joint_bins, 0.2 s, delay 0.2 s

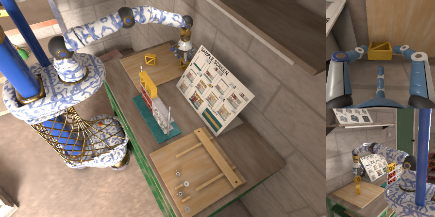R joints 3 71 -14 41 15 67 -76, 711 -90 108, 5 -1 -100, 45 89 2, 66, tips 0 -41 147, 36 21 147, -35 21 147. Torso joints 583. Base. Camera 105 -931 992, 28 51 -81, 88 -47 0

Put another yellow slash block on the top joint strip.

129 134 128 123 128 128 130 118 128 128 128 128 128 128 128 128 128 128 128 128 128
